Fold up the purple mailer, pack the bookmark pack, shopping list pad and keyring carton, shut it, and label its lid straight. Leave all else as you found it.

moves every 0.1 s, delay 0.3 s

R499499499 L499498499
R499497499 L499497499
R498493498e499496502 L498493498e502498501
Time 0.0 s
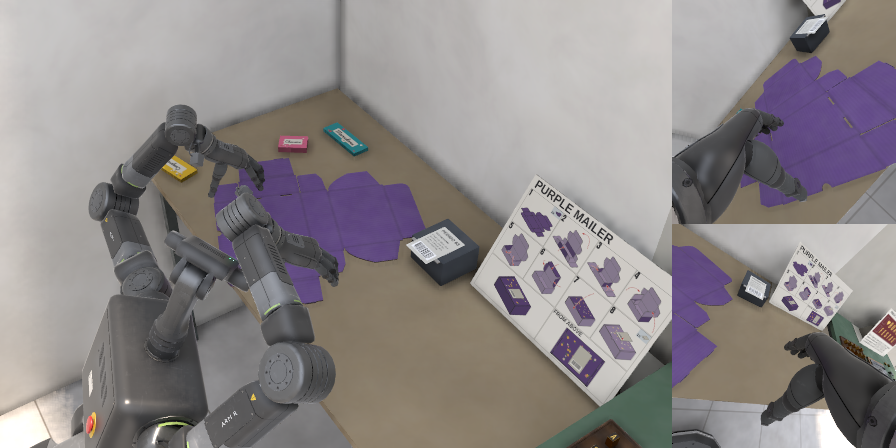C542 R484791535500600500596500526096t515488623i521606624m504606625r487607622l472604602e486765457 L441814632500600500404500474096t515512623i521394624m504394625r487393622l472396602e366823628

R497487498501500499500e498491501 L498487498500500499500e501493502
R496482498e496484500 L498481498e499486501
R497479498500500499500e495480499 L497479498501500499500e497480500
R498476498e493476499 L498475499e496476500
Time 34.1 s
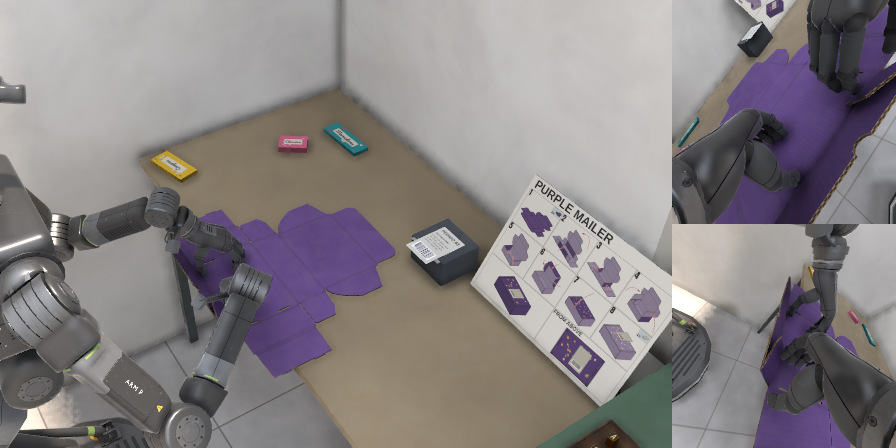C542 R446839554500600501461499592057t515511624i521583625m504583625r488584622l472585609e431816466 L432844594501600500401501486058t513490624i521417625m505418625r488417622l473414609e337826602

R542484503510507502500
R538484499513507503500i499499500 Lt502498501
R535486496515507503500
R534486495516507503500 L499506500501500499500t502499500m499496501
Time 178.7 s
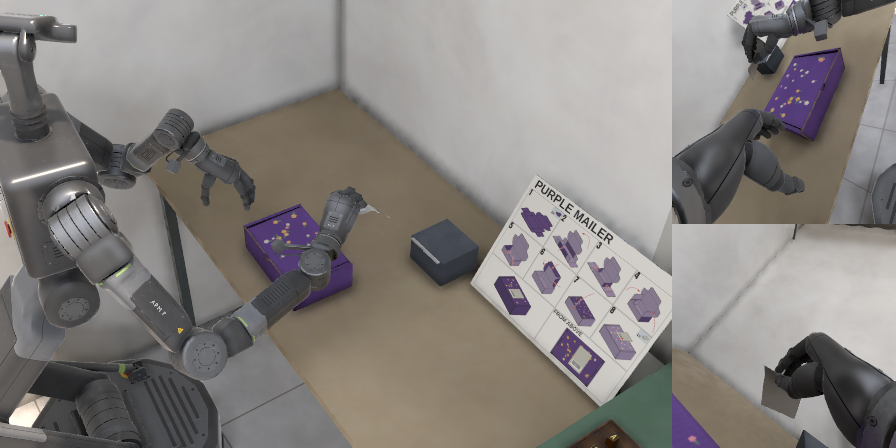C542 R507806612535542584516409539000t515541624i521553625m504552625r488548621l472550610e434816509 L436817623500600500400500509084t515502624i521404626m504404625r487404621l473403606e364819660

R446498469510504508500 L553499492495477503500t500489500i500511500m500512500r500512500l500511502e544466501
R448499471509503508500e436515483 L553499493495477503500t500489500i500511500m500512500r500512500l500511500e544463497
R454498475508503507500 L552499494495477503500t500490500i500511500m500512500r500512500l500512500e542462492
R468498483506502505500 L550498494495478503500t500490500i500512500m500512500r500512500l500512500e538468482
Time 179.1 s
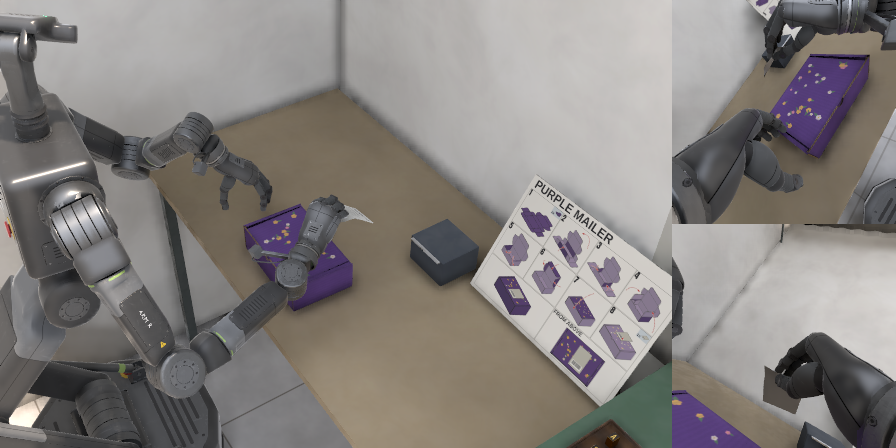C542 R497806606535539585523408532000t515541624i521553625m504552625r488548622l472550610e420821500 L447817621497600496400497494073t515497625i521409626m504410625r487410621l473407608e375811661

R482499491 L545498495496480502500t500491500i500513500m500512500r500512500l500512500e532473478
R493500497502500501500 L531499496497487501500t500490500i500513500m500512500r500512500l500512500e521480484
L516499499498493500500t500489500i500507500m500505500r500505500l500505500e511486494
L505499500499497500500t500490500i500506500m500505500r500505500l500505500
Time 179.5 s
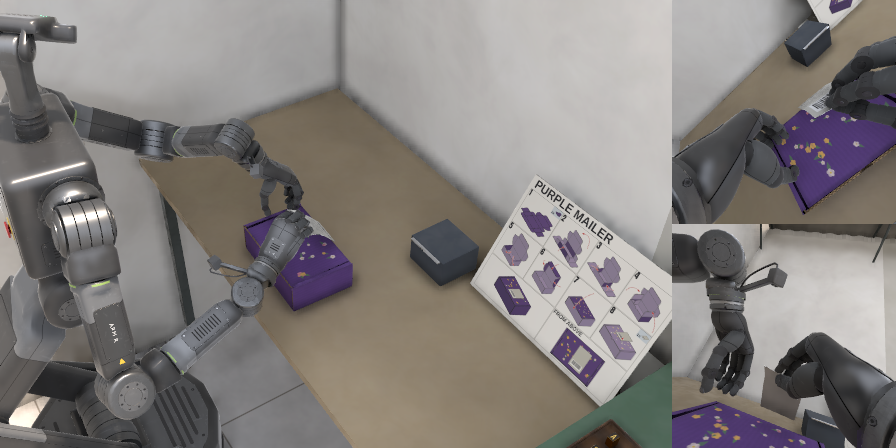C542 R477805594535532588534408519000t514541624i521553625m504552625r488548622l472550610e398825494 L470817618494599487409489460040t515482625i521426626m504428625r487428622l473426609e392797658

Lt500496499i500505499l500502500
Lt501484494i499512496m500507498
Lt500497499i500503499m500501500
Lt501489497i500504499m500502499
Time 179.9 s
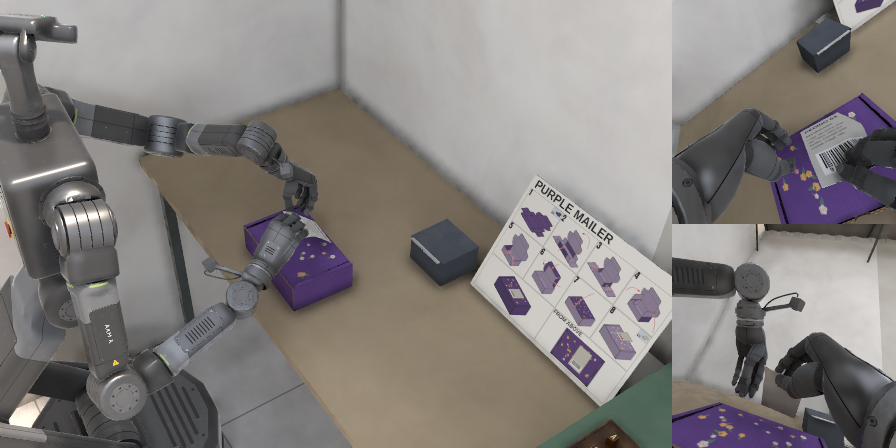C542 R475806593535531588535408518000t514541624i521553625m504552625r488548622l472550610e395826495 L479817616494598483415486449017t515469625i521438626m504438625r487438622l473436609e398791654

R498500501498500499500 Lt502486495i500506498m500503499
R495503502494500497500 Lt500505502i500497501m500499500e501497504
R494504501493500496500 Lt499510503i500494501m500497501
R495503501495500497500 L500499501t499510503i500495501
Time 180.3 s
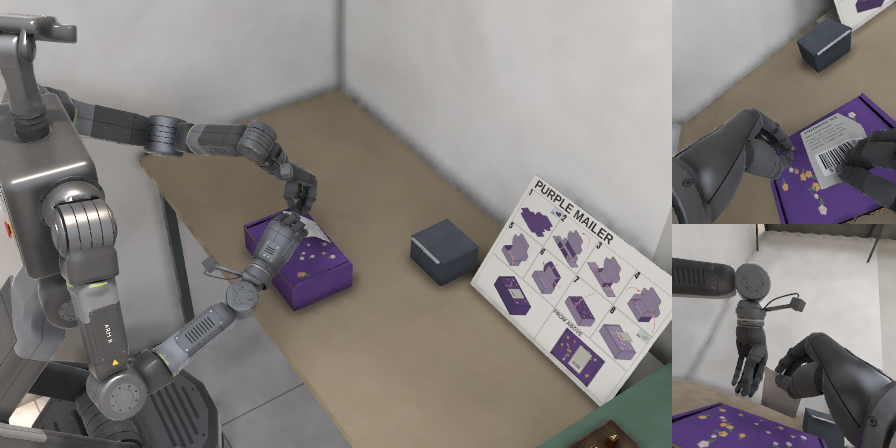C542 R475806593535530589535408518000t514541624i521553625m504552625r488548622l472550610e395826495 L479817616494598484415486449002t516460622i521445624m504442625r487440622l473438609e398791654

hold
hold
hold
hold
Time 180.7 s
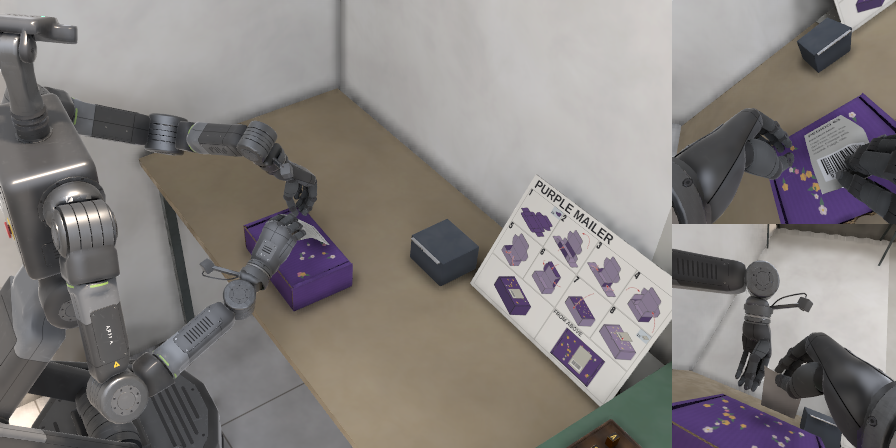C542 R474807593536535586532408524000t514541624i521553625m504552625r488548622l472550610e396824491 L479817616494598484415486449007t515463623i521442625m504441625r487440622l473438609e399790655

hold
hold
hold
R500505501
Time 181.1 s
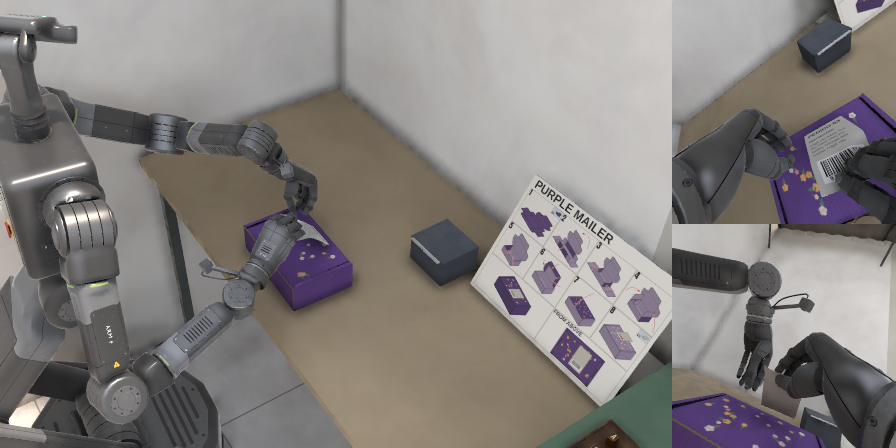C542 R473807593537536586531408525000t514541624i521553625m504552625r488548622l472550610e396824491 L479817616494598484415486449011t515466624i521441625m504440625r487440622l473438609e399790655

R501511501501500500500
R499514500
R496513499
R494512497
R493512496
R493512497
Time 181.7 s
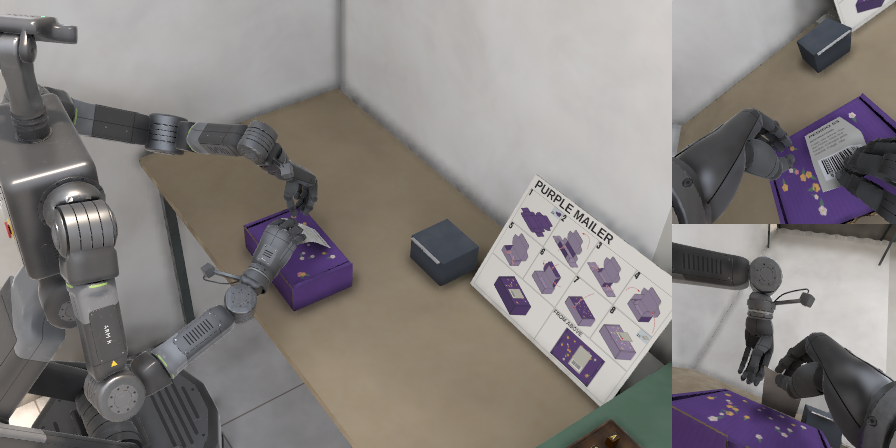C542 R474810593537535586531408524000t514541624i521553625m504552625r488548622l472550610e393826495 L479817616494598484415486449011t515466624i521441625m504440625r487440622l473438609e399790655

R494513498
R494513498
R494513498500499501500
R496513498e494500502
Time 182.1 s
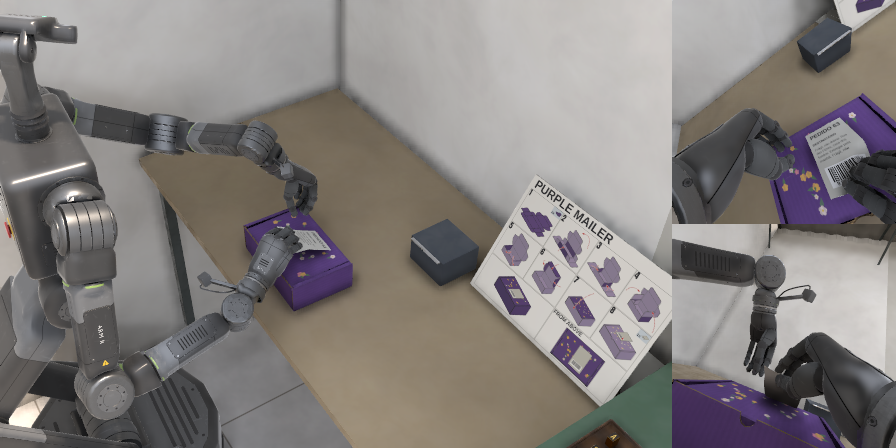C542 R472816592537535586531408524000t514541624i521553625m504552625r488548622l472550610e388827497 L479817616494598484415486449011t515466624i521441625m504440625r487440622l473438609e399790655

R497513499e495500503
R498509500
hold
Rt499509497i499494498m500497499r500497498l500499500
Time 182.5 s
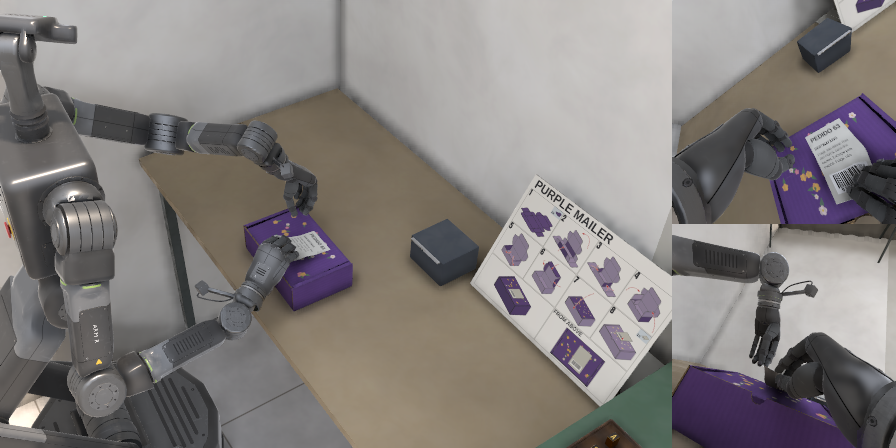C542 R469822591536535587532408524000t514541624i521553625m504552625r488548622l472550610e384828499 L479817616494598484415486449011t515466624i521441625m504440625r487440622l473438609e399790655

hold
hold
L506501482e510487494
L514502464e519474484
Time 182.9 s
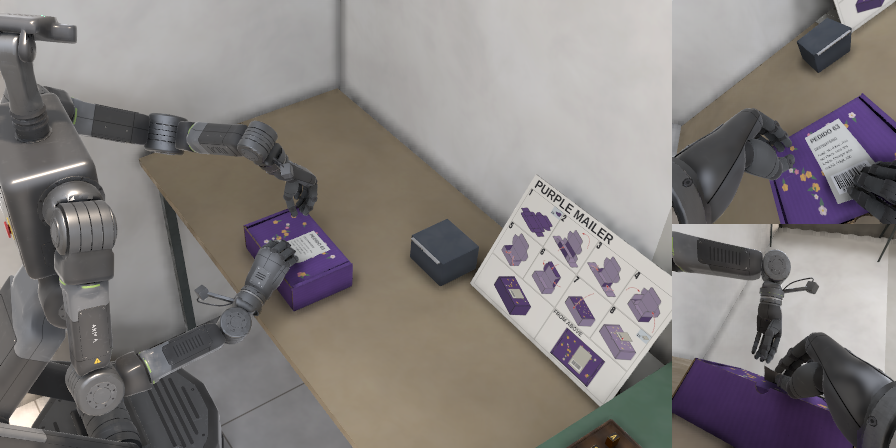C542 R469825591536535587532408524000t514541624i521553625m504552625r488549622l472550610e383828500 L479817616494598484415486449011t515466624i521441625m504440625r487440622l473438609e399790654

L518505456e522470476
L516508461e518475474
L509514475e511485483
L504518490e504493494
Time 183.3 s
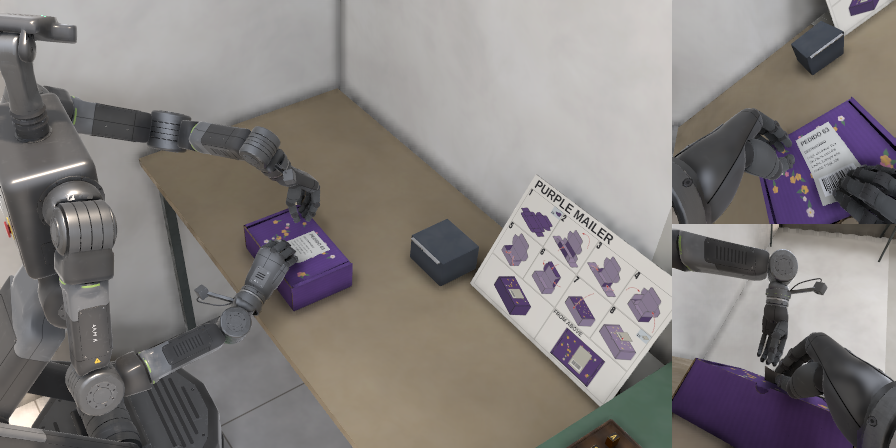C542 R469824591536535587532408524000t514541624i520553625m504552625r487549621l472549610e383828499 L482818609494598484415486449011t515466624i521441625m504440625r487440622l473438609e402785652

L501517500e500498501
L500513502e500499501
R499499500 L500510502e500498501
L499511501e500499500
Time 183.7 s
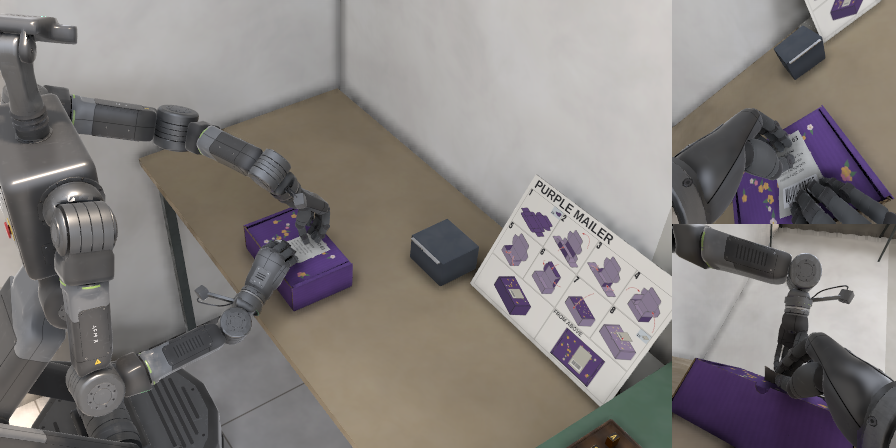C542 R469825591535535587532408524000t514541624i520553625m504552625r487549621l472549610e383828500 L487823598494598484415486449011t515466624i521441625m504440625r487440622l473438609e408778644

L499511501m499497502
Li500497502m499496503r500498501
Lr500497501
Li500495502m500494504r500496502
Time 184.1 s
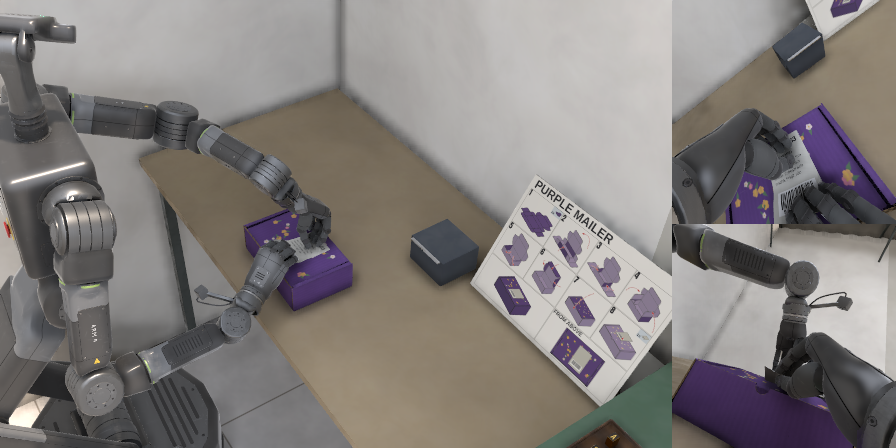C542 R469824590536535587532408524000t514541624i520552625m503552626r487549621l472549610e383828500 L488826599495599484415487449008t515466624i521442624m504443623r488442621l473438609e408776645

Li500494502m500493504r500496502
Lm500492504r500496502
Li500493502m499491504r500495501
Rt500505498i500497499m500498499r501499499 Li500493502
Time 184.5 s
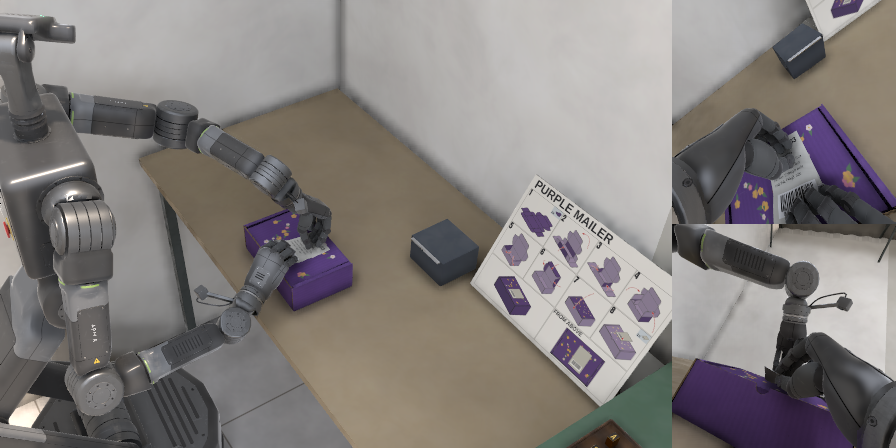C542 R469824590536535587532408524000t514541624i520552625m503552626r487549621l472549610e383828500 L488826599495599484415488448007t515466624i521444624m504444623r488442621l473438609e408776645

Rt501500500i500501500m500499500r500499500 Li500492502m500490504r499495501
Rt500499500m500501500r500501500l500501500 Li501492502m500490504r499496502
Rt500498500i500502500m500502500r500502500l500502500 Lm500490505
Rt500498500i500503500m500503500r500503500l500503500 Li501492502m500489505
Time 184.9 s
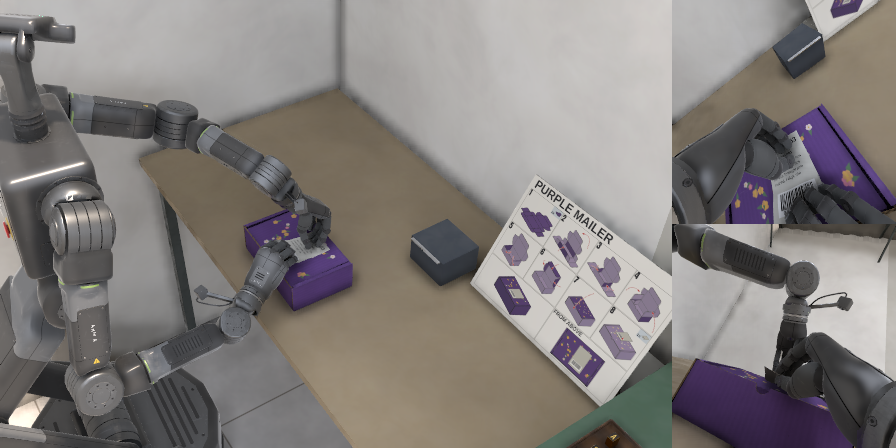C542 R469824590536535587532408524000t514540624i520552625m503552626r487549621l472549610e383828500 L488826598495599484415488449008t515466624i521443625m504443624r488440621l473438609e408776645

Rt500497500i500503500m500503500r500503500l500504500
Rt501492500i500507500m500509500r500508499l500510500 Li501492502m500489505
Rt501491500r500509500l500512500 Lm500488505
Rt502492500r500508500 Li501492502r499498502
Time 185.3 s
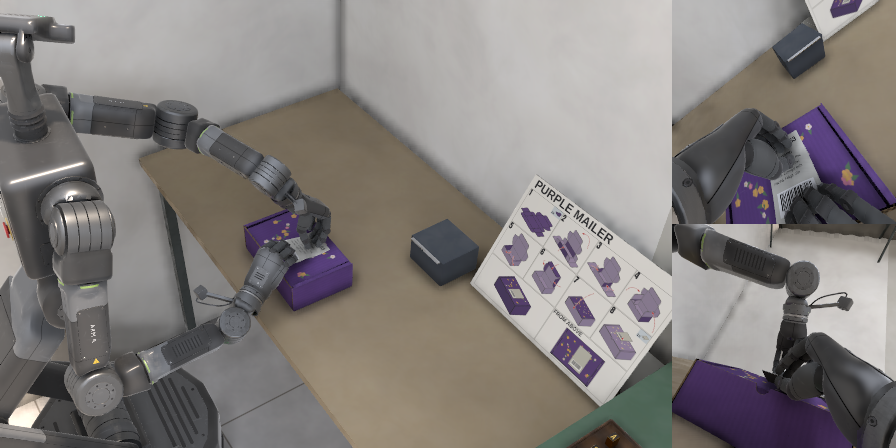C542 R469824590536535587532408524000t514538624i521554625m503553626r487551621l472551609e383828500 L488826598495599484415488449009t515466624i521442625m504443624r488439621l473438609e408776645

Rt502492500i500502500m501501500 Li501491503m499487506
R501501501
R501501501t502491501
R502500501 Lm500487505r500498501
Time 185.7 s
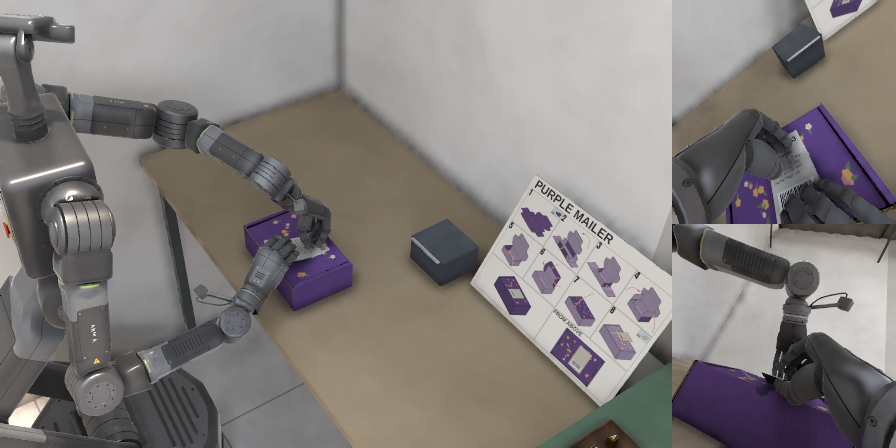C542 R469824590536535587532408524012t514534624i521560625m503562626r487560621l472562609e383828500 L488826598495599485415488449009t515466624i521441625m504442624r488439622l473438609e408776645

R502500501t502491502 Lm500486505r500498500
R503499502t501491502
R503499502 L499512502i500491501r500499500
R502499502
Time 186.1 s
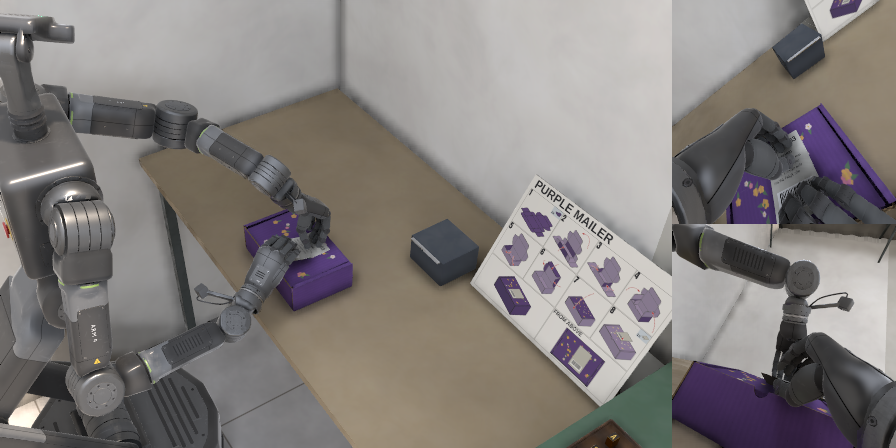C542 R469823591536535587531408524014t515533623i521562625m504562626r487562621l472564609e384828499 L487826598495599485415488449010t515466624i521441626m504442625r487439622l473438609e408776645

R500500500t500496501 Lm499486505
R498501499t500498501 Lm499485506
R497502499 Li501493502r500501500
R497502499t500499500
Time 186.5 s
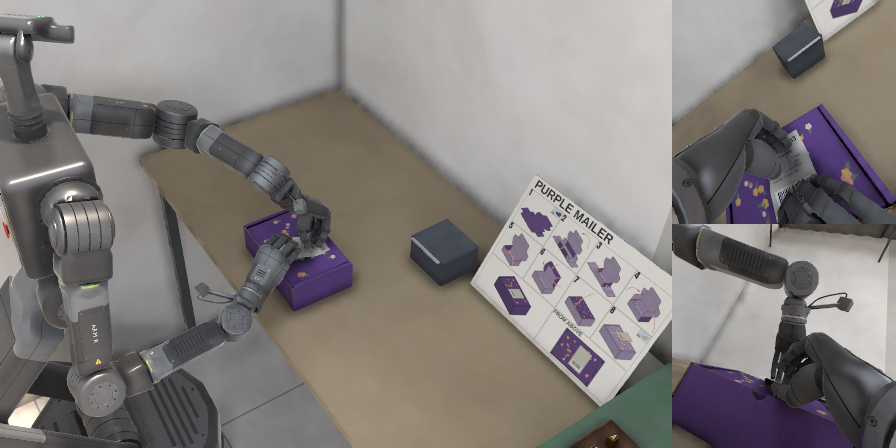C542 R470822591536535587532408524020t516527625i521562625m504562626r487562621l472564609e385828499 L487826598495599484415488449011t515466624i521440625m504442625r487439622l473438609e408776645

R498502499t499499500 Lm500484506
R499501500t499499500 Li501494502
R499501500t499499500
R499500500
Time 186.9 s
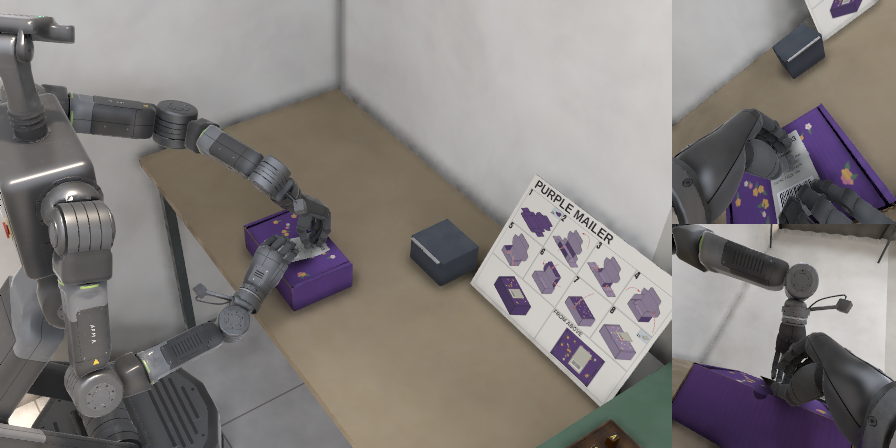C542 R468823590536535587532408524019t516528625i521562625m504562626r487562621l472564609e383828499 L487826598495599484415488449011t515466624i521439625m504442625r487439622l473438609e408776645

R499500500t499499500 Lm499483506
R500500500
R500500500t499500500 Li501495501
R499499500t500501500
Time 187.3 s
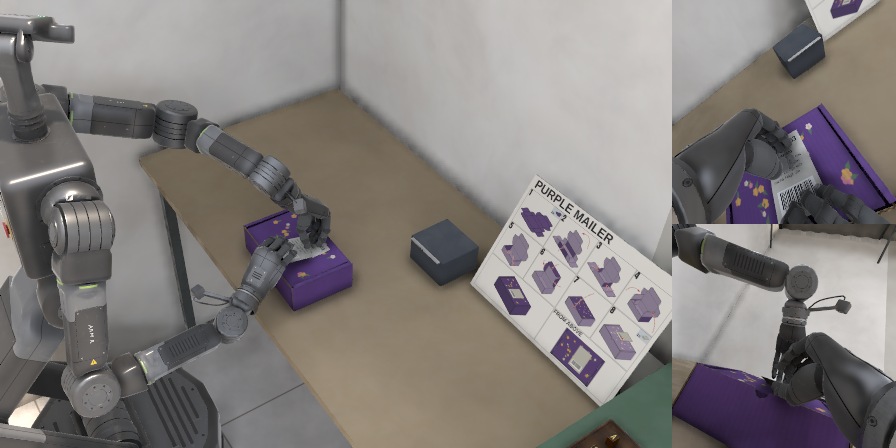C542 R467823589536535587532408524018t515529625i521562625m504562626r487562621l472564609e382827498 L487826598495599484415488448011t515466624i521440626m504441625r487440622l473438609e408776645

R499499500t500503500
R499500500 Li500495501m499482506
R499500500
hold
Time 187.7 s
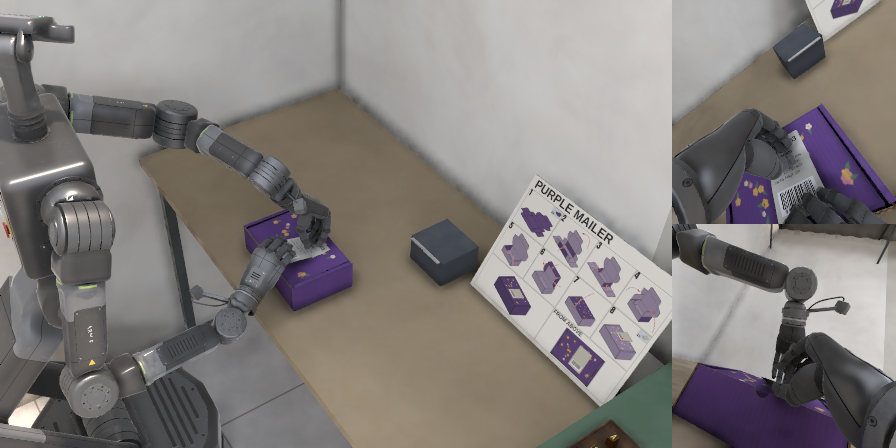C542 R467823589536535587532408524018t514529625i521562625m504562626r487562621l472564609e381827498 L487826598495599484415488448011t515466624i521440626m504442625r487440622l473438609e408776645

R499500501 Li500496501m499482506
R499500500
Lm499481506
R500499500 Li501497501
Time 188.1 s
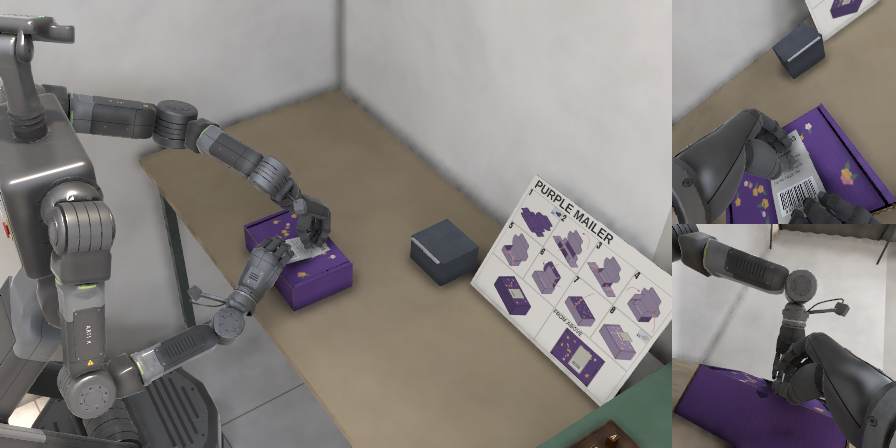C542 R466822588536535587532408524015t515531625i521562625m504562626r487562621l472564609e380827498 L487826598495599484415488449011t515466624i521439625m504441625r487440622l473438609e408776645

R499500500
R499500500
R499500501 Lm499481507
Li500498501m499480507
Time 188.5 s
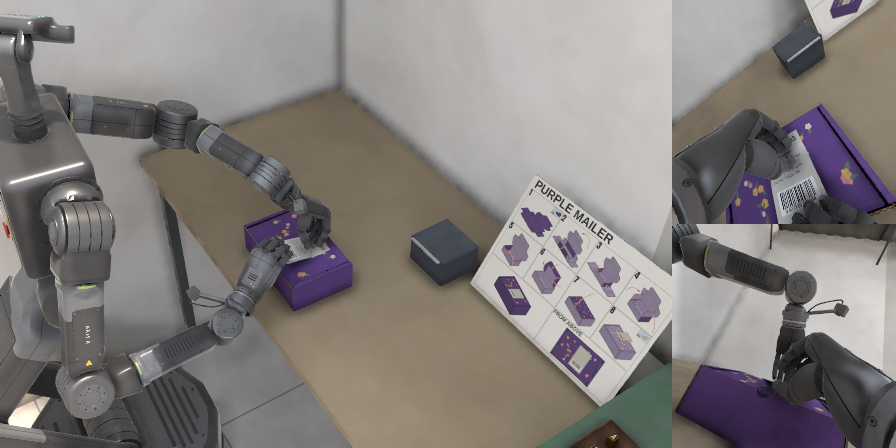C542 R465822588536535587532408524015t515532625i521562625m504562626r487562621l472564609e380827497 L487826598495599484415488449011t515466624i521439625m504441625r487440622l473438609e408776645

R500500501
hold
hold
Li500499501m500480507
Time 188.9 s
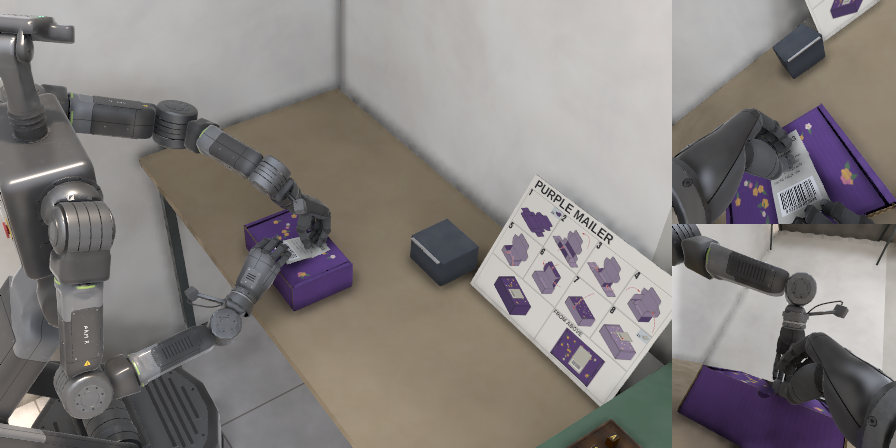C542 R464822588536535587532408524015t515532625i521562625m504562626r487562621l472564609e379827497 L487826598495599484415488448011t515466624i521439625m504441625r487440622l473438609e408776645

hold
hold
R503501501 Lm500479507
R503501502 Li500499500
R503501502
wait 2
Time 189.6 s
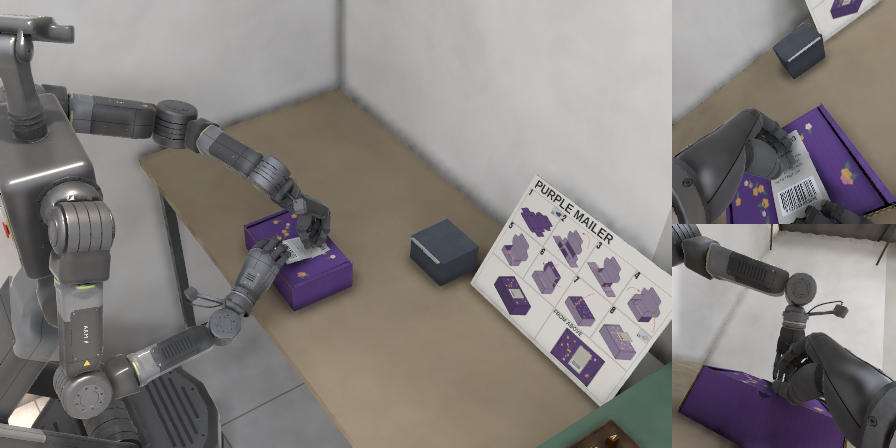C542 R464822587536535587532408524015t515532625i521562625m504562626r487562621l472564609e379827497 L487825598495599484415488448011t515466624i521440626m504441625r487440622l473438609e408776645

R494494485500499500500t500499500i500501501m500501500r500501500l500501500e493492484 Li500499500m499478507
R488486469500497500500t500494500i500507501m500507500r500507500l500507500e488484470 L499510502i500500501
R492480460500494500500t500488500i500512500m500512500r500512500l500511500 L499501502i500500501e500496504
R502477459500492500500t500484500i500516500m500516500r501512501l500513500e504484470 L499493501i500501500e503487505
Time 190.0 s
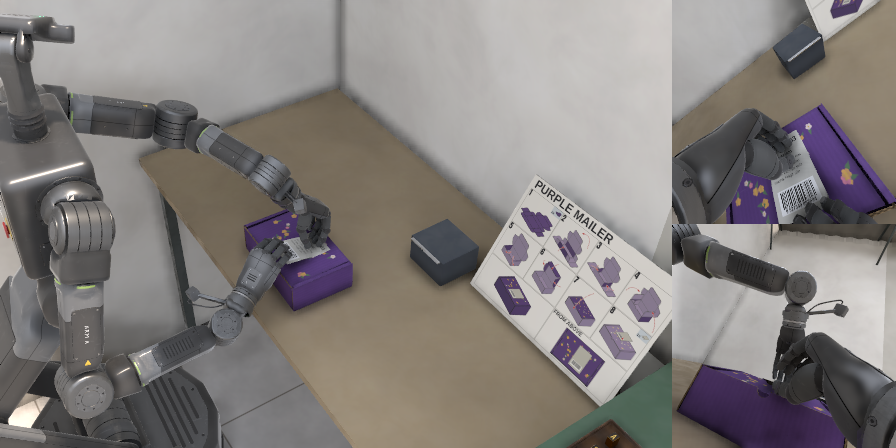C542 R465823588536535587532408524015t515532625i521562625m504562626r487562621l472564609e379827497 L487826598495599484415488448011t515466624i521440626m504441625r487440622l473438609e408776645

R508475459500491500500t500483500i500517500m500517500r501514501l500517500e509485475 L503494498501500501500i500501499e505487496
R508475462500491500500t500485500i500514500m500514500r500515500l501513500e508489483 L504501493502500502500m500488502
R504484476500494500500e505494492 L503510493m500496500
R502494490l500503499e502499499 L501515497m501500499
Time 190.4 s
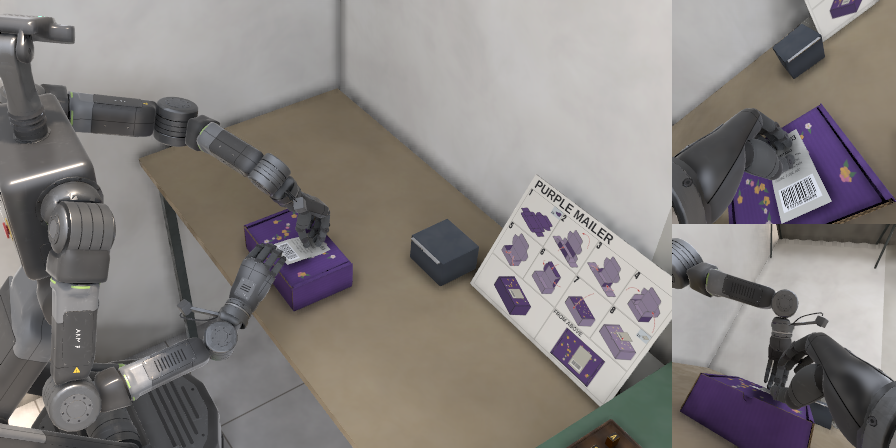C542 R461817575531535589530408526033t515523625i521571626m504571626r487571621l472573610e377820485 L487824598494599484415487448014t515466624i521440627m504436628r487440622l473438609e409773646

Rr500502500l500502499 L499515499499501501500m501503500
R501500502 Lm501504500
Lm501505501
L497510497m501507501
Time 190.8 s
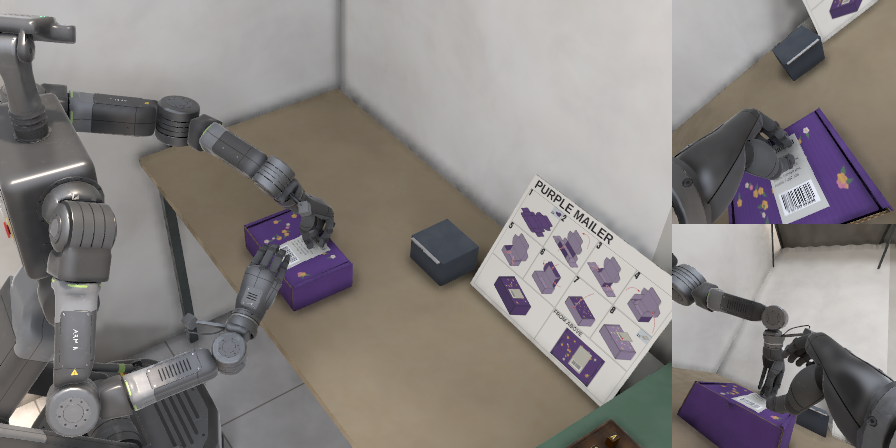C542 R464809562522535591527408529066t515506625i521587626m504587626r488587622l473588609e380817480 L489824597494599487416488448018t515466624i521440626m503427629r487440622l473438609e410771642

L496502497m501506501
L493494497m500504501
L481494490
L471499484m500502499
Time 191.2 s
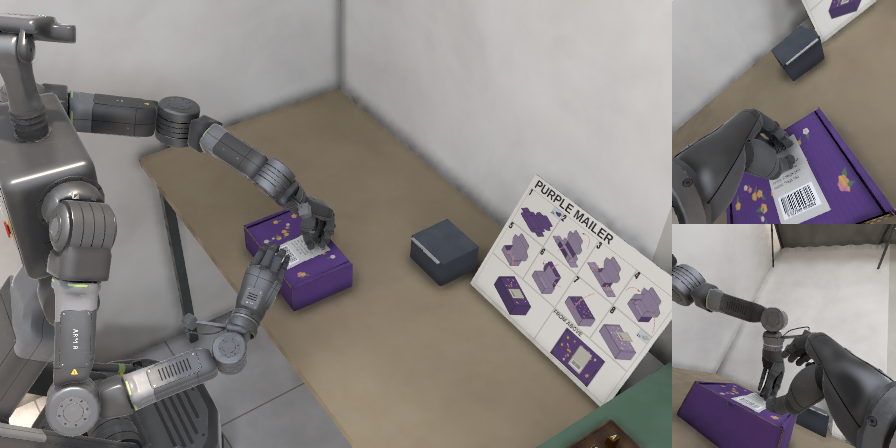C542 R464809562522535591527408529067t515505625i521588626m504588626r488589622l473587610e380817480 L490825597494599488415489448013t515466624i521440626m504436626r487440622l473438609e410771641

L476509488m500501498
L490513496
L499511500
hold
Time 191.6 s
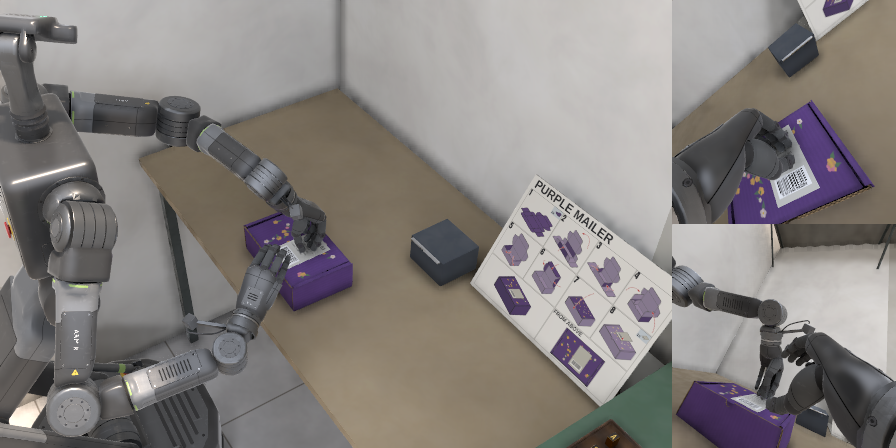C542 R464809562522535591528408528067t515505625i521588626m504588626r488589622l473587610e379817480 L483824592493599486415487449011t515466624i521440626m504440627r487440622l473438609e409773644

hold
L498505500
L498497500i500497501m499497502
L498489501499500501500m499497502e502492503
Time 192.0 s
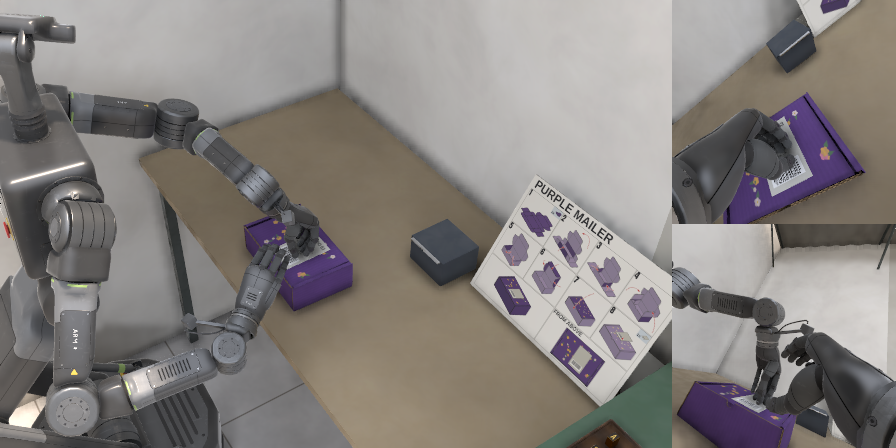C542 R464809562522535591527408529067t515505625i521588626m504588626r488589622l473587610e379817480 L481826591494599487415487448009t515466624i521442625m504442624r487440622l473438609e409774644

L495490507496499499500m500498501
L492497513494499497500m501500500
L494509511495499497500i500501499
L498514505m500501499
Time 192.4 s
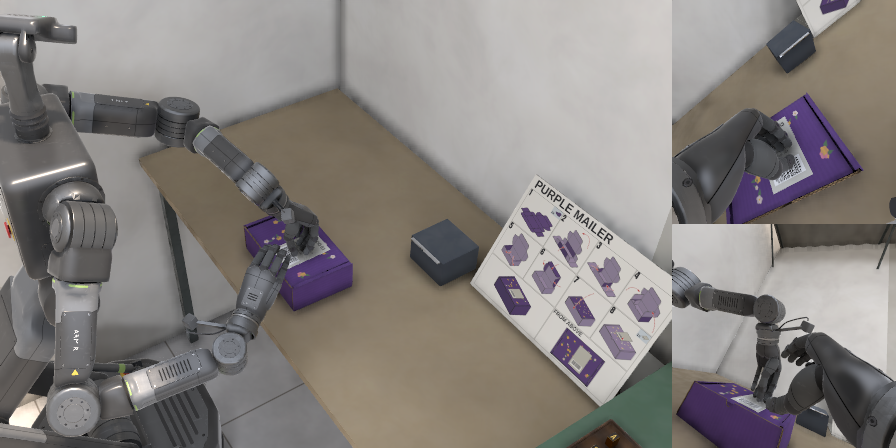C542 R464809562522535591528408528067t515505625i521588626m504588626r488589622l473587610e380817480 L480824591493599486415487448012t515466624i521440626m503440626r487440622l473438609e409773644

L500510500i500501500
L499507500
hold
L498505500i500499500m500497502
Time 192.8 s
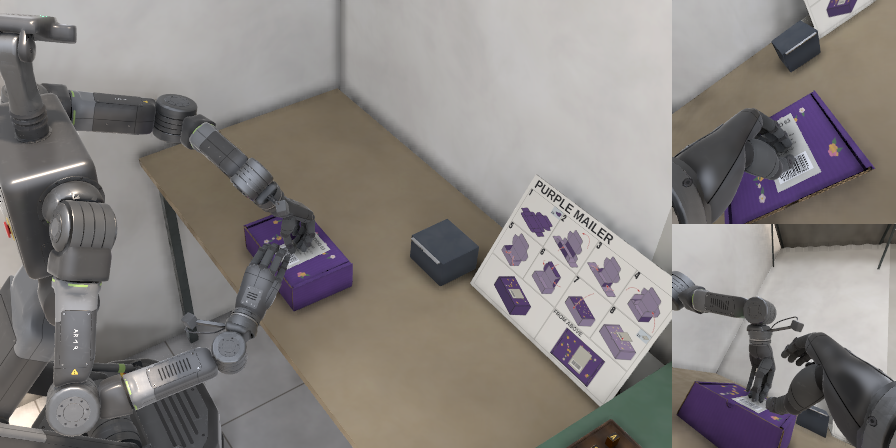C542 R464809562522535591527408529067t515505625i521588626m504588626r488589622l473587610e380817480 L479826595497598480416487448010t515466624i521441625m504442624r487441621l473438609e406776651

L498497500r500498501
L496490498m499496502
L483491490m499497502
L471497483m500500501e498502502
L476509487m500501499
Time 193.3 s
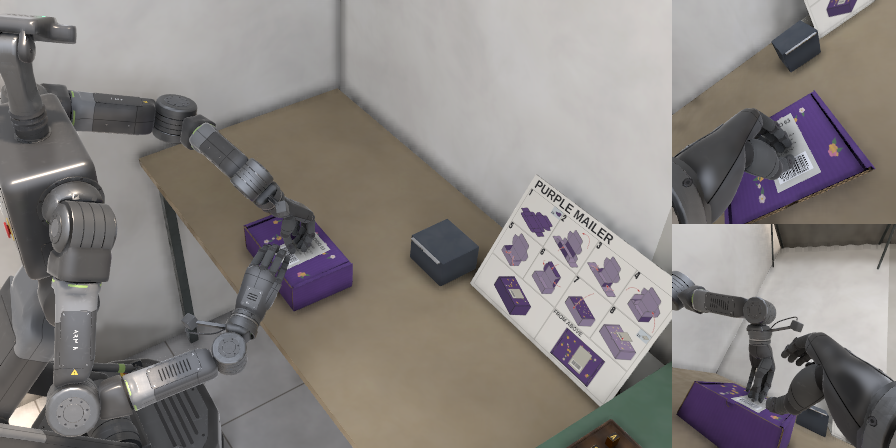C542 R464809562522535591527408528067t515505625i521588626m504588626r488589622l473587610e380817480 L479826594497598481416487448010t515466624i521441625m504441625r487440622l473438609e406776651

L490514496
L499512501m500501499
hold
Lm500498502
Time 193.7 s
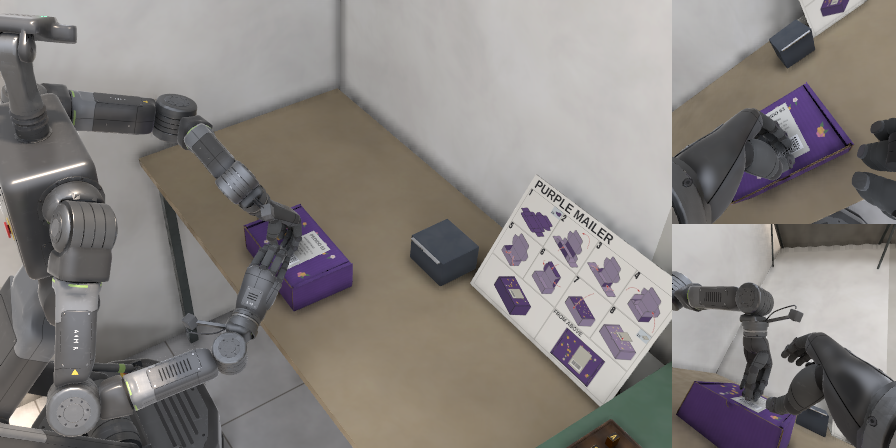C542 R464809562522535591527408528067t515505625i521588626m504588626r488589622l473587610e379817480 L471824590497598480416487448012t515466624i521440625m504439626r487440622l473438609e406777652

L499504501m500497502
L499496501i500499501m500496503
L500489500500500501500
L503490494503501502500
L505498488505501504500m500500499
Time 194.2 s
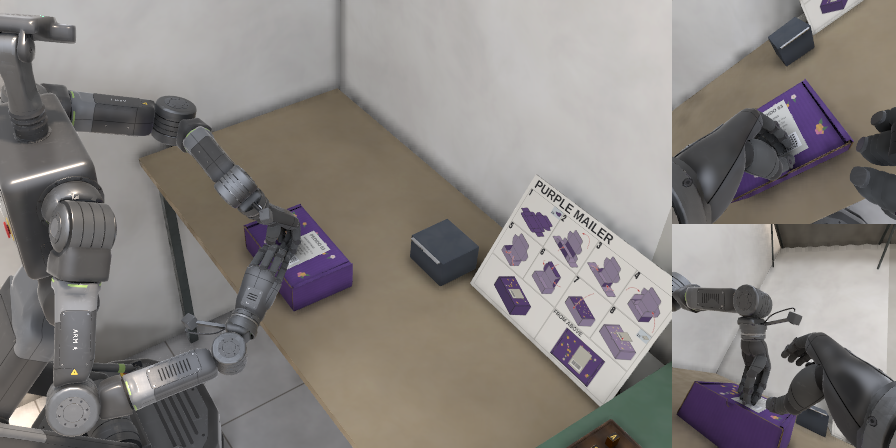C542 R464809562522535591527408528067t515505625i521588626m504588626r488589622l473587610e379817480 L471826589497598481416487448010t515466624i521441625m504443624r488441621l473438609e405777651

L505509490504501503500m500501499
L503514497
L501511502m500501500
Li500499500
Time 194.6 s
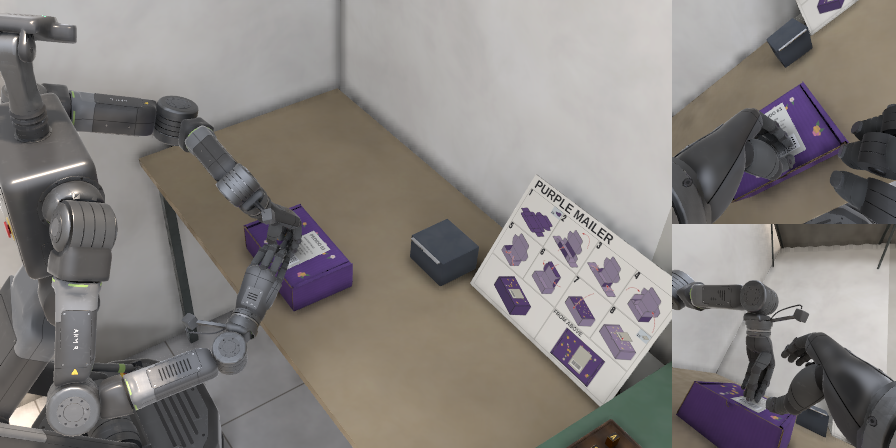C542 R464809562522535591527408529067t515505625i521588626m504588626r488589622l473587610e380817480 L471824588494598483415486448012t515466624i521440626m504439626r487440622l473438609e408775647

L498507501500500501500i500498500m500498501
hold
Li500497501m500497502
Li500496501m500496502
